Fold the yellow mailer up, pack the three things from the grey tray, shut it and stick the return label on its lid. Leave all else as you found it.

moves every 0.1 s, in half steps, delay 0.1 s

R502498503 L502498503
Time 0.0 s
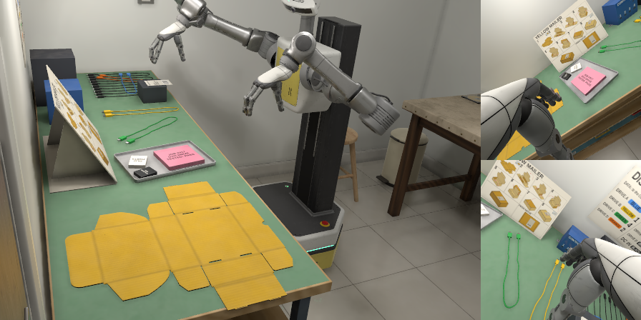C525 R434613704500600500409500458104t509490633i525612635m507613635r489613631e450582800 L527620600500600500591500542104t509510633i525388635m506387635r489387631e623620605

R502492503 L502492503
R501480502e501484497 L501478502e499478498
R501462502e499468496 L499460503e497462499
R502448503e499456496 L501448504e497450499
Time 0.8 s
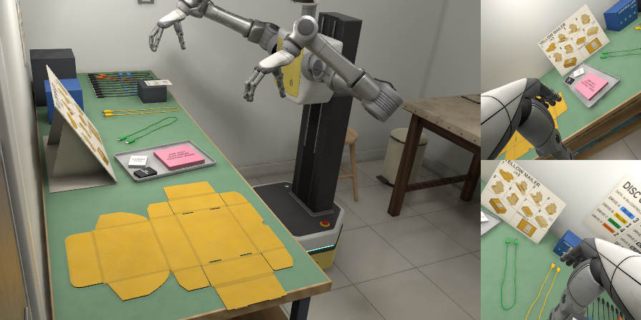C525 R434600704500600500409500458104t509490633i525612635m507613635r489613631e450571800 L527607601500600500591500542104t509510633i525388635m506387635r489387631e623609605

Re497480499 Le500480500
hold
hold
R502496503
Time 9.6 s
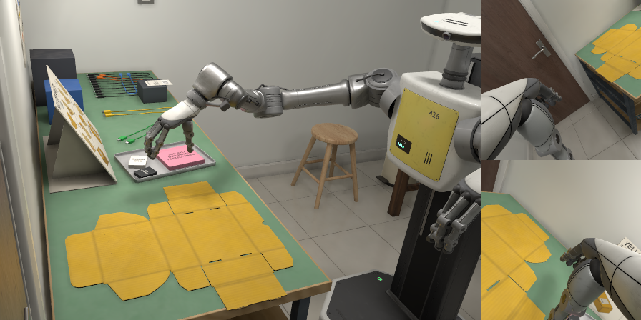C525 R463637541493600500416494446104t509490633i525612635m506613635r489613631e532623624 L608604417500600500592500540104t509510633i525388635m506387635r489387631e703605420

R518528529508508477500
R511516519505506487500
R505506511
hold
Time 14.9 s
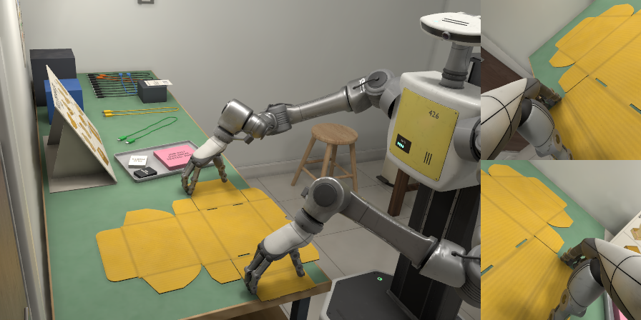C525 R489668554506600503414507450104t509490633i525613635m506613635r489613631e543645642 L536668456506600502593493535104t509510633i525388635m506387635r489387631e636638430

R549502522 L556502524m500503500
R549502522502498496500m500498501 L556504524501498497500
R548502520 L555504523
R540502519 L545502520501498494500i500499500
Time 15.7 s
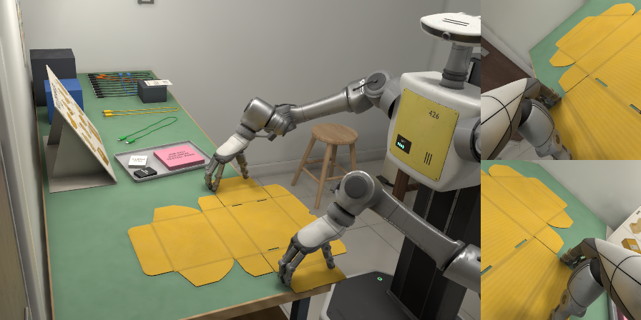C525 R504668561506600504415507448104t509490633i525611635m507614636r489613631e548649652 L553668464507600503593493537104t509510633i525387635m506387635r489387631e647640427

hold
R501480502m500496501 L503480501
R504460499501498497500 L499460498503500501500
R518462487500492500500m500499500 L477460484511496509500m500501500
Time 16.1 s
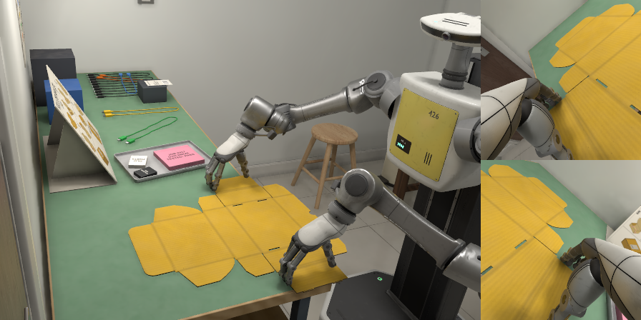C525 R505666561507600504415508448104t509490633i525612635m507611636r489613631e547648652 L554666464508600503593492537104t509510633i525388635m506389636r489387631e647640427

R536484475500484500500m500502500 L455478470520494518500m500498500
R545498466498480501500m500502499 L444492461525492522500
R546500465498480501500 L443494459526492523500
R548500467497480502500 L443494459526492523500
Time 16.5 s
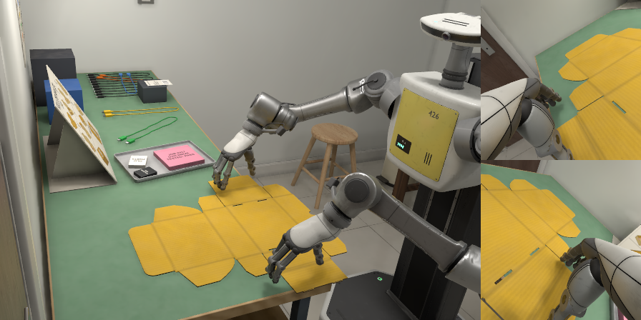C525 R512663556506600504421507439104t509490633i525612635m507612635r489613631e546647649 L544662458495598517592497540104t509510633i525388635m506388636r489387631e648640427

R546500468497480502500 L441494461525490526500m500500499e502522510
R545502466497480499500 L441494461525490526500e497524514
R545500466497480499500 L442496462525490526500
R546500465497480502500 L441496461525490526500
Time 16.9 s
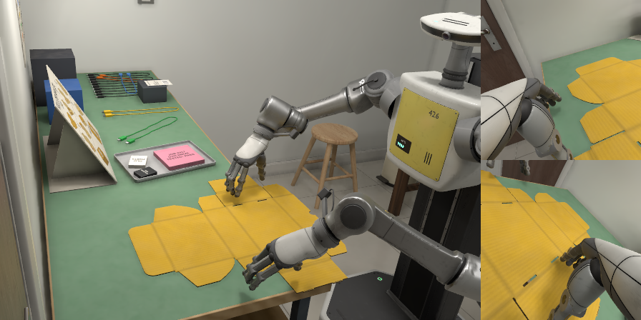C525 R521663549505600503431505428104t509490633i525612635m507612635r489613631e546649646 L531660451478591534589504545104t509510633i525388635m506388635r489387631e648644428

R545500466497482502500 L441496461524490527500
R545500466497480502500 L441496461524490527500
R546500468497480499500 L440498463524490524500
R544500469497480499500 L442496465524490524500
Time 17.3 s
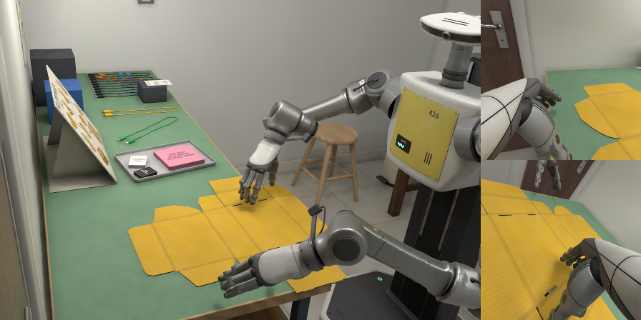C525 R530664541502600502442503419104t509490633i525612635m507612635r489613631e546651642 L517659443461579548585511552104t509510633i525388635m506387635r489387631e645649433

R545500466497480502500 L443498467524490524500
R545500466497480502500 L451512485523490523500
R543500468497480502500 L460526506519490521500
R546500468497480499500 L466536521518490519500
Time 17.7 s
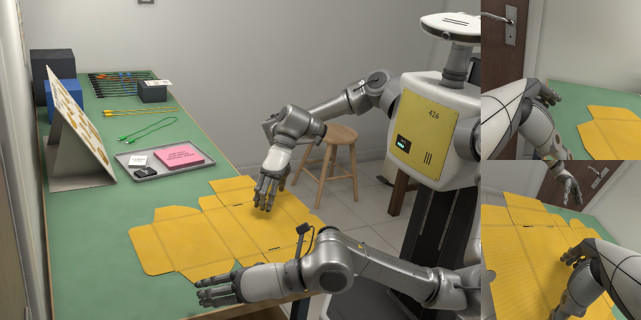C525 R539664534501600500454501411104t509490633i525612635m507612635r489613631e545652637 L505660439447562558580514559104t509510633i525388635m506387635r489387631e639654438

R543500470498482501500 L469534522519492516500
R528500481498488501500 L480524514511494509500
hold
L501498504
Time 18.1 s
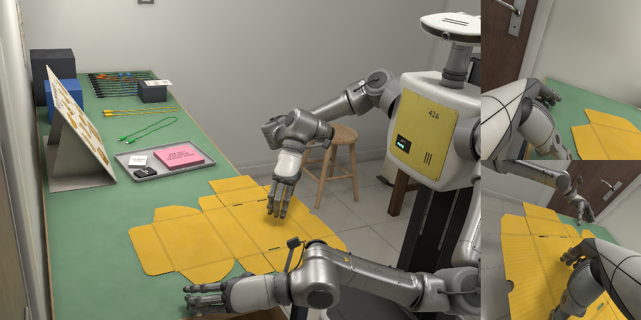C525 R546664529500600499464499407104t509490633i525612635m507612635r489613631e545653632 L500666442439551561576514564104t509510633i525388635m506387635r489387631e635661446

R502498503
hold
hold
R501498502
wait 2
Rt500499500i500502499m500501500
Rt499492497i500511495m500506497r500502499
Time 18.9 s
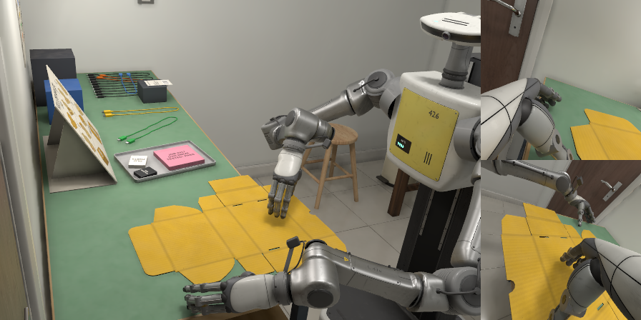C525 R546664529500600499464499407104t509490633i525612635m507612635r489613631e545653632 L500666442439551560575514564104t509510633i525388635m506387635r489387631e635662446

Rt498482491i500522487m500512493r500509495
Rt497476486i500523484m500525483r500517489
Rt498480486i500518485m500524481r500525481
Rt499488491i500509490r500518485
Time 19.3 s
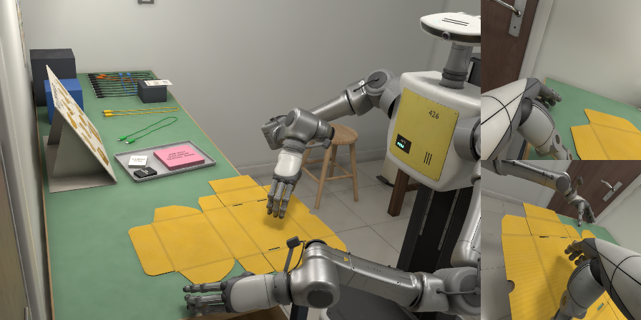C525 R546664529500600499464499407104t506469622i525634621m507631624r489626624e545653632 L500666442439551560575514564104t509510633i525388635m506387635r489387631e635662446

Rt500494494i500506492m499507492
Rr500506494
Ri500502498
R501516504
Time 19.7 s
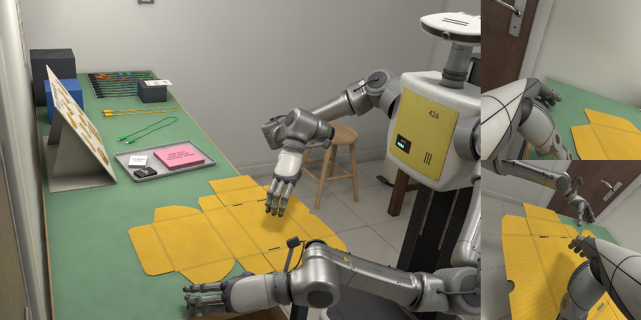C525 R546664529500600499464499407104t506461615i525642612m506642612r489642610e545653632 L500666442439551560575514564104t509510633i525388635m506387635r489387631e635662446

R497548507498500501500
R497558507496500505500
R499538506492500513500
R502518503488500521500
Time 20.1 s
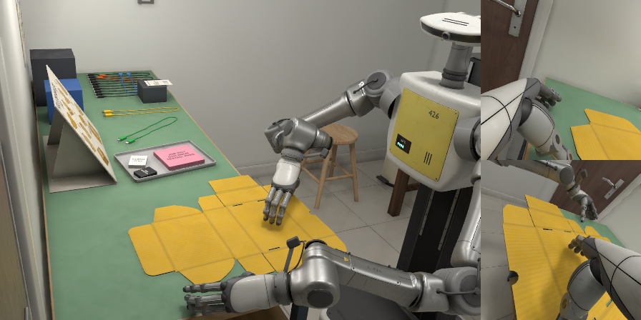C525 R545673530498600498464497407104t506461614i525642612m506642612r489644608e549658635 L500666442439551560575514564104t509510633i525388635m506387635r489387631e635662446

R504510502486500522500
R504510502486500522500
R503512501487500524500
R503510501491500518500 L493498515
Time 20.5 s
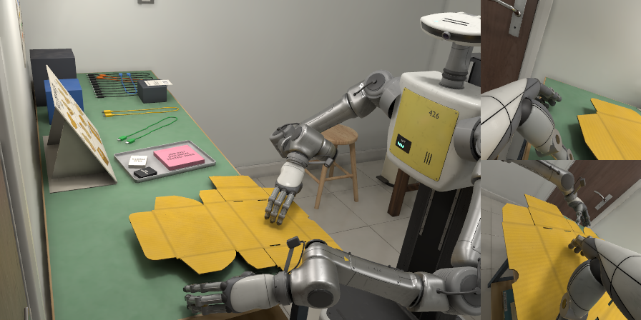C525 R545675530482598488466483408104t506461614i525642612m506642612r489644608e555664639 L500666442439551560575514564104t509510633i525388635m506387635r489387631e635662446

R503506501494500509500 L481496540
L472498561
L469498568
L468498566
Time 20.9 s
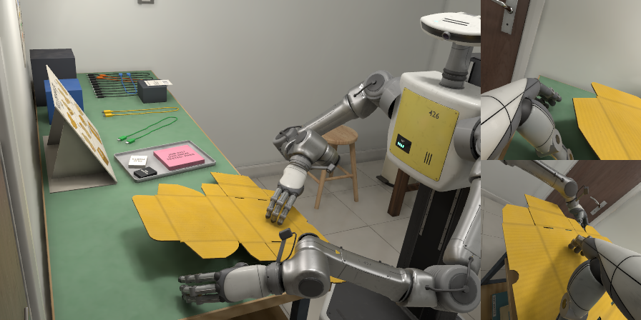C525 R545676529477596485467478408104t506461614i525642612m506642612r489644608e558667641 L495666450439551560575514564104t509510633i525388635m506387635r489387631e632664450

R501498502 L470498565
R500500500502500499500 L478496552502500503500
R500502500505500494500 L489492527507500503500
R500500500509500489500 L499488506508500504500
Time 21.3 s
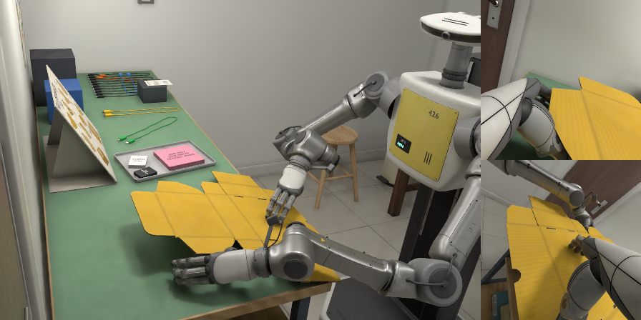C525 R545677530478596486467479408104t506461614i525642612m506642612r489644608e558667641 L490665462438550561575514564104t509510633i525388635m506387635r489387631e626667459

R500498500511500485500 L503482501508502504500
R500498500513500484500m501500501 L504478502508504502500
R500498500515500483500 L505476504507504500500
R500500500515500483500m501499503 L505474504504504499500
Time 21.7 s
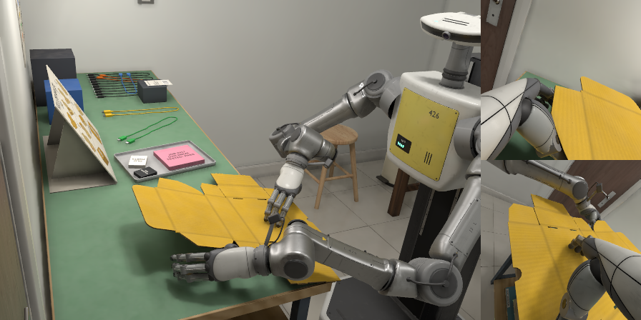C525 R545676530487599493465489407104t506461614i525642612m506644610r489644608e554663638 L490662462439545565576512564104t509510633i525388635m506387635r489387631e625666458

R500500500516500481500 L506472505502504499500
R503500501518500480500 L507470507499504496500
R502500499521500481500m502495505 L508472509499504496500
R502504499519500485500 L507476507499504496500
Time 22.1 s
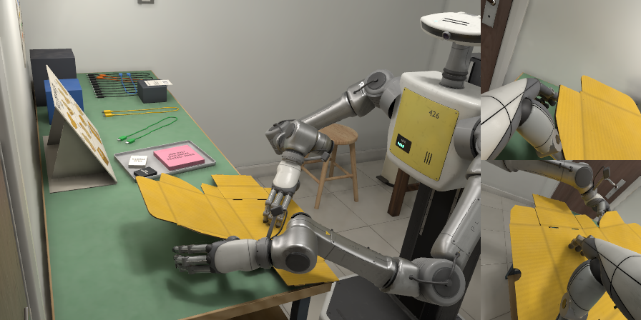C525 R545674530498600500464499407104t506461614i525643612m505647609r489644608e550659635 L491657464441545567578511562104t509510633i525388635m506387635r489387631e625664456

Rm502493506
Rm502493507
R504512502510500493500
Rm503492508
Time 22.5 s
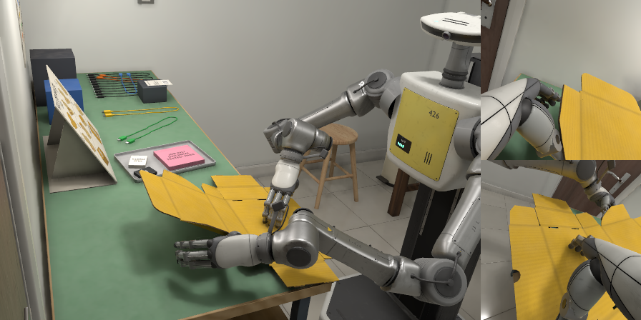C525 R545673530501600503464503407104t506461614i525642612m506646610r489644608e548657633 L492655464442546568579510561104t509510633i525388635m506387635r489387631e625663455

hold
R495514506m502491508 L497482517498504497500e488482489
R483514517511502495500m502490507 L491458543492512491500e470460484
R485514517510512493500m502489508 L499442559487516485500
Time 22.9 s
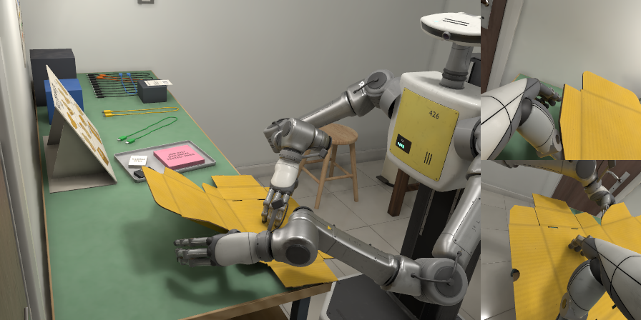C525 R544673530501600503464503407104t506461614i525642612m507646611r489644608e548657633 L491653466444548568580510559104t509510633i525388635m506387635r489387631e625662454

R502514506510524493500 L522442556485516481500
R519512492510534493500m498489507 L546454548485518481500
R524508486509536496500 L556468549486520483500
R525510483509536496500m497491505 L558484552488520486500t500504499
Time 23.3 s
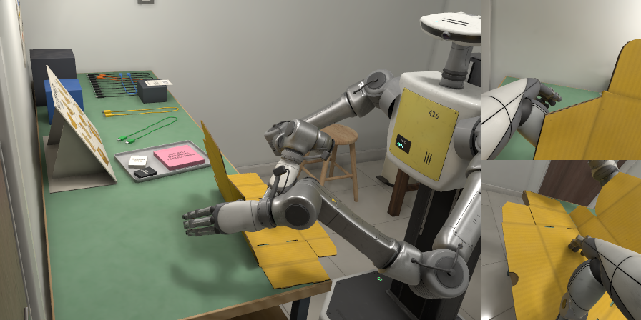C525 R545673530504600503448504415104t506461614i525642612m511642613r489644608e549659632 L497644477459561568588506547104t509507634i525388635m506387635r489387631e621654449

R523510484507536495500m496492505 L559496554490516490500
R520516484503536498500 L559510549494512495500t499505498
R517522483498534504500m495492505 L557516543497510499500
R514526488494526509500 L552524537498508501500t499505498
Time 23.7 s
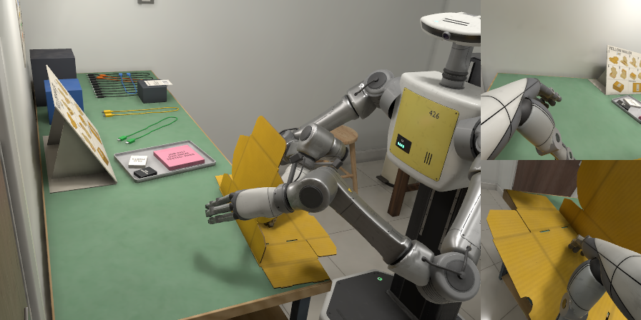C525 R549674526503600501429502430104t506461614i525642612m510642613r489644608e551663622 L510644487469567568592504538104t509509633i525388635m506387635r489387631e625653446

R508528497492514510500m494493504e515518504 L544530532498508501500
R502524503496504508500m494493504 L538530527501506502500
R501518504499502503500m494493504 L533528523501504502500
R499514503 L523520516
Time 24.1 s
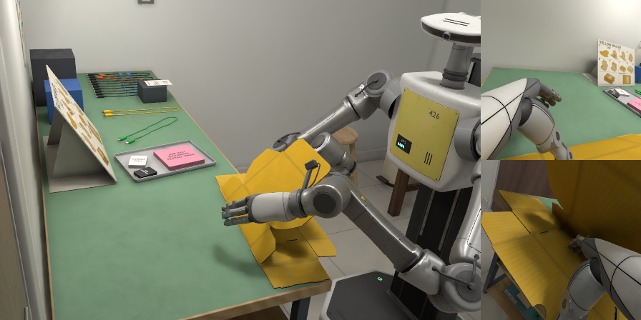C525 R550677524492599493424490436104t506461614i525642612m507642613r489644608e554667622 L519650493471567569594506534104t509511632i525388635m506387635r489387631e633659446

R499512503502502496500m495493504 L511512509500502500500
Rm495494504
Rm496494504
hold
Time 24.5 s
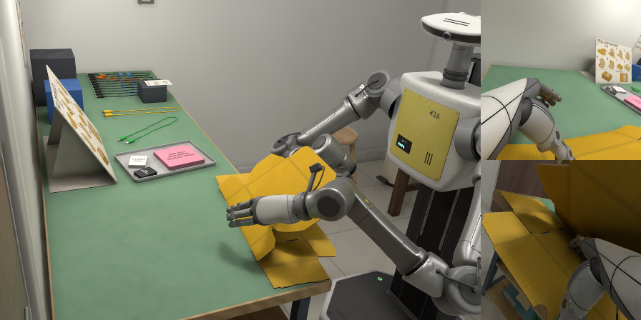C525 R550677524491599493424489436104t506461614i525642612m506642613r489644608e555667623 L521651494472566569594505533104t509508633i525388635m506387635r489387631e635661446

R496510505 L498506504t499506498
R492510503m496495504 L495506503 B498500501
R490510502 L491506504498500501500t499506498 B496499502
R486510500504504495500 L487506502t499506497 B493498503
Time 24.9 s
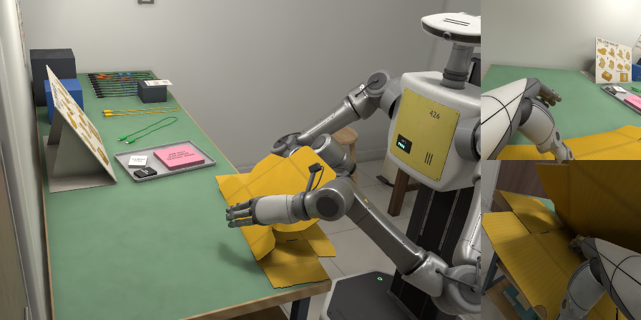C525 R550677524491599493424489436104t506460614i525642612m506641613r489644608e555667623 L521651494473566569594505533104t509509633i525388635m506387635r489387631e635661446

R480510499504506495500m497495503 L481506501499502503500t499508497 B491498504
R477510499m497496503 L478504500t499509496 B490498504
R475510495 L476504500t499510496 B488497505
R471510496503504493500m498496504 L472504498499502503500 B487496506
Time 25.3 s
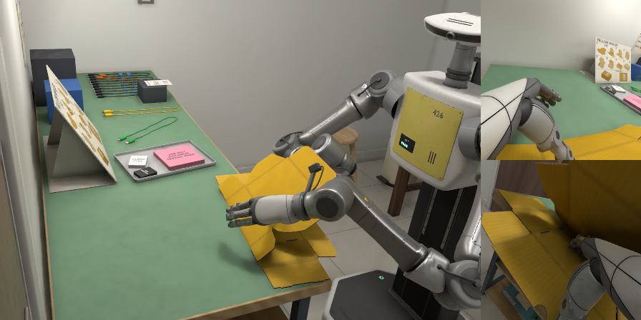C525 R550677524492599493424489436104t506460614i525642612m505642612r489644608e557666623 L521651494473566570595505532104t509509633i525388635m506387635r489387631e636659448

R469510497503506493500 L470504499 B485496507
R468510496 L467504498498502501500 B485496507
R467510494502506496500 L469504497 B484496507
R467510494 L466504497 B484496507
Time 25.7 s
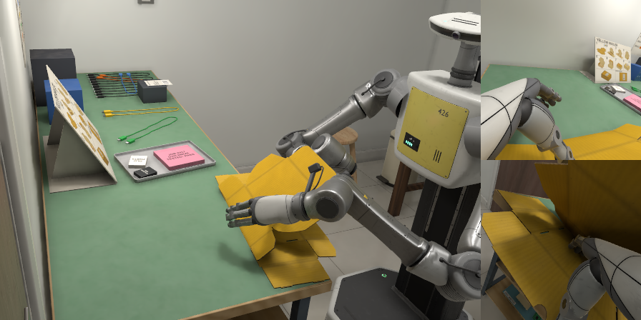C525 R550677524492599493424489436104t506461614i525642612m506642612r489644608e559665624 L521651494473567570595505532104t509510633i525388635m506387635r489387631e638657452

R467510494504504495500 L469504497499502503500t499508497 B484496507
R468510496504504495500m498496503 L469504497 B485496506
R469510494504506495500 L469504497 B486497506
R471510496m499496503 L472504498498500501500 B487497506
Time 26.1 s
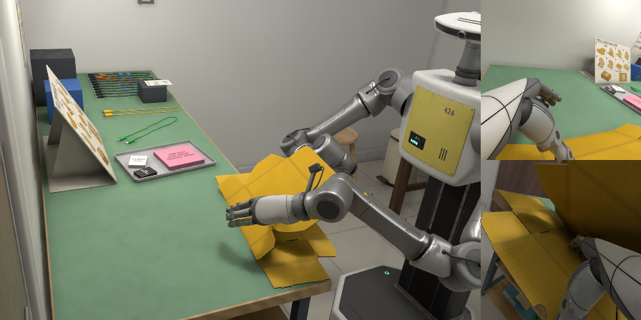C525 R550677524491599493424489436104t506461614i525642612m506643612r489644608e562664626 L521651494473566570595505532104t509510633i525388635m506387635r489387631e641653457

R475510495e492490498 L477504499 B488497505
R479510498e492490498 L480506499498500501500 B490497504
R483510500504504495500e495494496 L484504501 B492498504
R487510499 L488506501 B494499503
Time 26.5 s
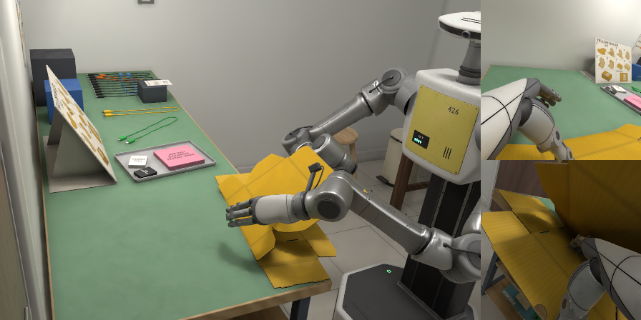C525 R550677524492599493424489436104t506461614i525642612m506643612r489644608e564662627 L521651495473567569594505532104t509510633i525388635m506387635r489387631e642651461

R491510501 L494506502501500502500 B496499501
R496510501 L498504501
hold
hold
